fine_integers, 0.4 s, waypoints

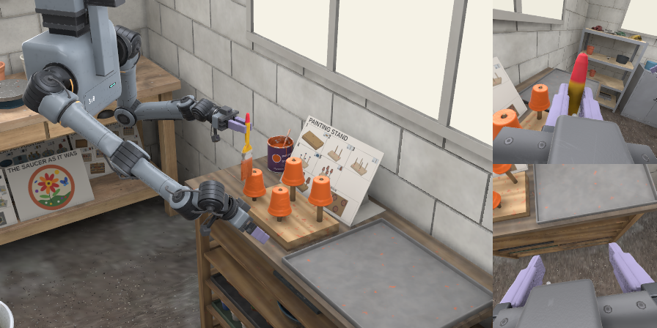R 734 -298 1177, 38 52 -76, 80 -59 0, 94. L 520 216 1235, 94 -34 -4, -34 -94 1, 20. Base. Camera 1303 -1848 2300, -31 82 -48, 94 35 -1
73432,-29772,117670,-24031,-12126,-8809,9400,51995,21585,123520,20696,-3568,19947,2015,0,0,0

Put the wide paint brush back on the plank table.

73444,-29778,117696,-24028,-12124,-8807,9400,52308,22005,123601,20715,-3509,20043,8,7,-10,1
